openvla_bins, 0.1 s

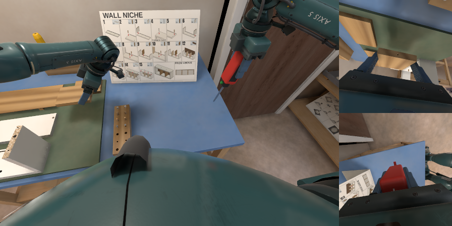R 216 -141 497, -1 59 81, 18 80 -57, 42. L -325 -79 582, -63 54 55, 18 80 -58, 88. Base. Head -11 54. Camera 1330, 0 -59 -81

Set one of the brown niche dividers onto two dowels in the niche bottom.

128 128 128 128 128 128 74 128 128 128 128 128 128 180 128 128 128 128 128
